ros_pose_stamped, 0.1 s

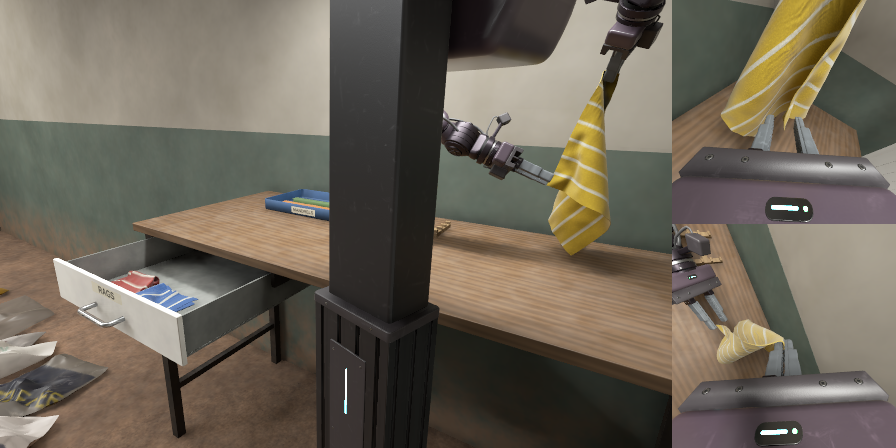R 495 -85 1273, 56 34 -76, 82 -7 57, 2. L 436 -7 1050, 41 -83 -39, -79 -53 32, 29. Base. Camera -515 -378 1202, 62 73 -28, 76 -65 0
right_pose: {position: {x: 0.4955, y: -0.0848, z: 1.2725}, orientation: {x: 0.649, y: 0.677, z: 0.335, w: 0.090}}
right_gripper: {position: 0.0019}
left_pose: {position: {x: 0.4357, y: -0.0068, z: 1.0496}, orientation: {x: 0.773, y: -0.311, z: 0.411, w: 0.370}}
left_gripper: {position: 0.0285}
base: {forward: 0.0000, left: 0.0000, turn_left: 0.000}

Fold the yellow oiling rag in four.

right_pose: {position: {x: 0.4953, y: -0.0846, z: 1.2728}, orientation: {x: 0.649, y: 0.677, z: 0.335, w: 0.090}}
right_gripper: {position: 0.0000}
left_pose: {position: {x: 0.4401, y: -0.0146, z: 1.0460}, orientation: {x: 0.773, y: -0.311, z: 0.411, w: 0.369}}
